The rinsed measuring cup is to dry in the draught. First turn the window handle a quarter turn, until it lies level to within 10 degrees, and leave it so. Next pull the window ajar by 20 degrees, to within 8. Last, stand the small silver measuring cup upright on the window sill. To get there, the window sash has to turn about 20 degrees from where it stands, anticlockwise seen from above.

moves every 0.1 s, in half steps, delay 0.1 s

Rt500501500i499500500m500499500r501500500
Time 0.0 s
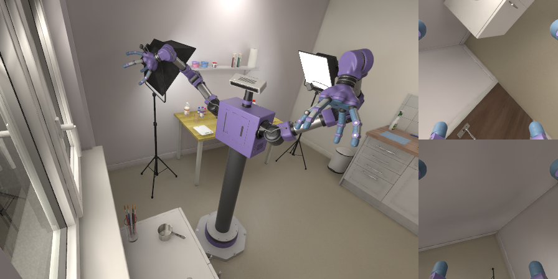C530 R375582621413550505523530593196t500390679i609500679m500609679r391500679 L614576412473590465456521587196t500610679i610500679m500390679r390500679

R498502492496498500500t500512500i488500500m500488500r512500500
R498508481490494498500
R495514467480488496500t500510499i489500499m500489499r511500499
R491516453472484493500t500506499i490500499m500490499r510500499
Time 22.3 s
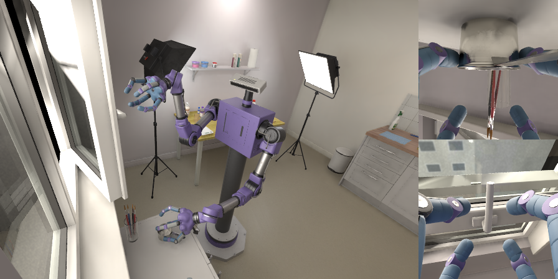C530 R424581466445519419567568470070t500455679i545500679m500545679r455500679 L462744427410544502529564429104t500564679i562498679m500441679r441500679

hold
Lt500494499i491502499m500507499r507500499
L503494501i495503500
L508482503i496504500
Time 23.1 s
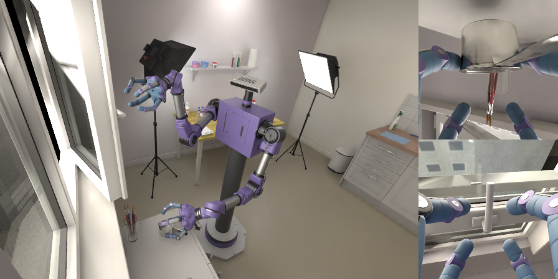C530 R424581466445519419567568471070t500455679i545500679m500545679r455500679 L465733427410544501530563429097t500566679i557498679m500450677r450500677

L490392467502490499500
L483394460501484497500
L476398456499480498500i494506499
L470400452499478498500
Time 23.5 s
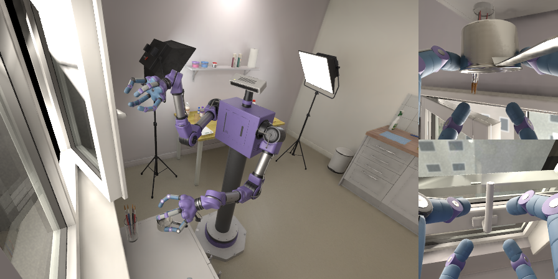C530 R424581466445519419567568470070t500455679i545500679m500545679r455500679 L463711419411545493538564433097t500566679i557498679m500450677r450500677

L465404450501476497500
L461408448501474497500
L455412444499474498500
L450416442499472498500
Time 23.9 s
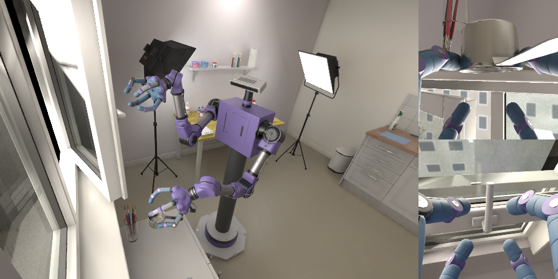C530 R424581466445519419567568470070t500455679i545500679m500545679r455500679 L456691408414546478549563441097t500566679i557498679m500450677r450500677

L442422441499472498500
L437428439499474498500
L432436438499476498500
L426444436499480498500
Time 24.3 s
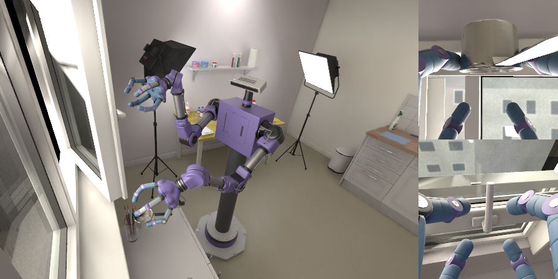C530 R424581466445519419567568470070t500455679i545500679m500545679r455500679 L443675395420548463560563451097t500566679i557498679m500450677r450500677

L425456437499484498500
L424470439499486498500
L426484445499490498500
L436498456
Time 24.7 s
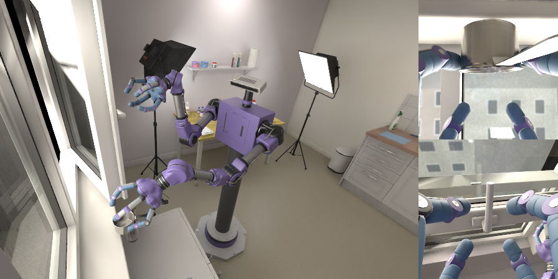C530 R424581466445519419567568470070t500455679i545500679m500545679r455500679 L426666380426549454567562458097t500566679i557498679m500450677r450500677

L446510462
L452516466
L459522471
L468530480
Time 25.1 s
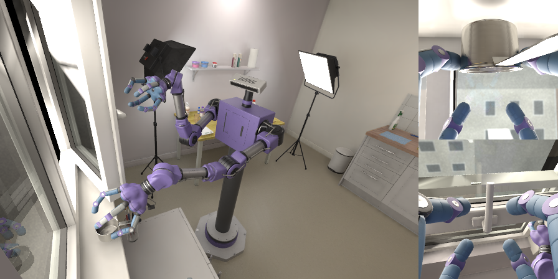C530 R424581466445519419567568470070t500455679i545500679m500545679r455500679 L416668373426549454567561459097t500566679i557498679m500450677r450500677

L480530487
L490522494t500496500i495505499
L496514497500498500500
hold
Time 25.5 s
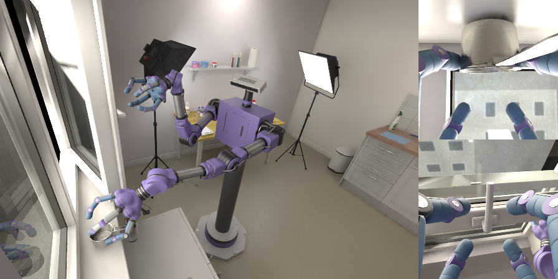C530 R424581466445519419567568470070t500455679i545500679m500545679r455500679 L412673371426549454567561459097t500566679i557498679m500450677r450500677

hold
hold
L500502500
L500506500
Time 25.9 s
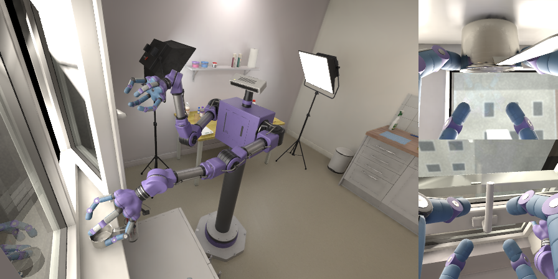C530 R424581466445519419567568471070t500455679i545500679m500545679r455500679 L412673371427549453567562459097t500566679i557498679m500450677r450500677

L500510500
L500512500
L500512500
L500516500
